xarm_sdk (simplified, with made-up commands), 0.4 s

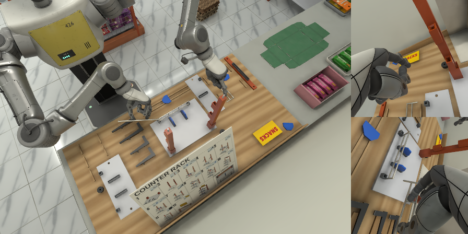R 561 95 943, 41 -41 -81, 43 87 -23, 29, tips 13 19 134, 16 81 135, 7 49 68, -11 46 60. L 622 449 968, 10 3 -99, -93 -35 -11, 0, tips 27 -85 102, 31 -118 131, 6 -44 70, -11 -41 63. Base. Camera 920 67 1701, -33 19 -92, 54 84 -2
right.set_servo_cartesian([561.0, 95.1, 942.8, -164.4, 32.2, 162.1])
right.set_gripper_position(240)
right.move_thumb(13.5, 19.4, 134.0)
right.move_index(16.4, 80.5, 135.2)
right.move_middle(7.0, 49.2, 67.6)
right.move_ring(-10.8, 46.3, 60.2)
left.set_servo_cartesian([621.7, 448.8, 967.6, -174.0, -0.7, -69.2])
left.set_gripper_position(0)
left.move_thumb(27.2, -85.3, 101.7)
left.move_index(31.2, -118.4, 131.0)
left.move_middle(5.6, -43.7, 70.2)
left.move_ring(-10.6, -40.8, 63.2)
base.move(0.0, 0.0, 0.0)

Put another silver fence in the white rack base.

right.set_servo_cartesian([559.9, 168.0, 929.5, -172.7, 44.5, 167.4])
right.set_gripper_position(117)
right.move_thumb(13.7, 27.6, 132.5)
right.move_index(17.7, 72.0, 133.4)
right.move_middle(7.0, 48.7, 67.9)
right.move_ring(-10.8, 46.3, 60.1)
left.set_servo_cartesian([621.8, 448.4, 967.7, -173.9, -0.7, -69.3])
left.move_thumb(27.6, -85.5, 102.5)
left.move_index(31.3, -117.8, 131.2)
left.move_middle(6.3, -43.9, 68.8)
left.move_ring(-10.6, -40.7, 63.2)
